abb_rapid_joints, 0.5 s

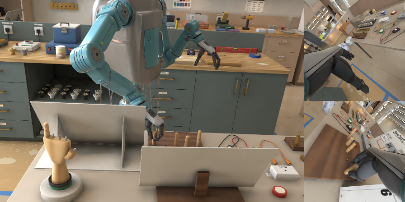R joints 22 71 -85 120 -16 -53 102, 273 -314 54, 0 0 -100, 100 -7 0, 7, tips 15 34 124, 24 59 126, 6 53 125. L joints 10 6 -15 141 -3 -112 15, 370 176 277, 0 0 -100, -100 0 0, 96, tips 15 12 123, 21 -106 124, 4 -106 125. Torso joints 449. Base. Camera 645 -1321 686, -33 86 -39, 92 38 5
T_ROB_R: MoveAbsJ [21.9,70.6,-84.9,120.3,-16.0,-52.8,102.0], vmax, fine, tool0;
T_ROB_R: g_MoveTo 7.2;
T_ROB_R: Set_thumb [14.7,34.1,123.9];
T_ROB_R: Set_index [24.0,59.2,125.6];
T_ROB_R: Set_middle [5.9,53.3,124.9];
T_ROB_L: MoveAbsJ [10.4,6.0,-15.5,141.1,-2.5,-111.7,15.4], vmax, fine, tool0;
T_ROB_L: g_MoveTo 96.0;
T_ROB_L: Set_thumb [15.1,12.0,123.1];
T_ROB_L: Set_index [21.2,-105.7,124.2];
T_ROB_L: Set_middle [4.1,-106.2,125.3];
Set_torso [449.2];
Set_base [0.0,0.0,0.0];

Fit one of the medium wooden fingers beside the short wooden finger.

T_ROB_R: MoveAbsJ [25.8,79.2,-80.1,128.4,-4.0,-57.0,101.7], vmax, fine, tool0;
T_ROB_R: g_MoveTo 0.0;
T_ROB_R: Set_thumb [16.5,42.1,121.8];
T_ROB_R: Set_index [22.4,51.7,123.4];
T_ROB_R: Set_middle [5.9,50.3,122.9];
